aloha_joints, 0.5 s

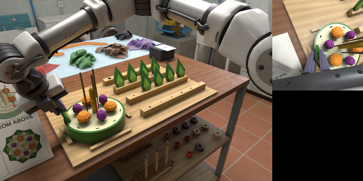R joints 2 105 -106 100 -96 96 -76, 676 285 946, 34 -37 -86, -19 -93 32, 11. Torso joints 679. Base. Camera 153 367 1273, 71 -50 -50, -59 -81 -3
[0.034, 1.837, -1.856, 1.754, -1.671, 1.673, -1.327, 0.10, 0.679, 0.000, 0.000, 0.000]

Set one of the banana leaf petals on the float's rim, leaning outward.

[0.032, 1.835, -1.859, 1.751, -1.673, 1.671, -1.327, 0.21, 0.678, 0.000, 0.000, 0.000]
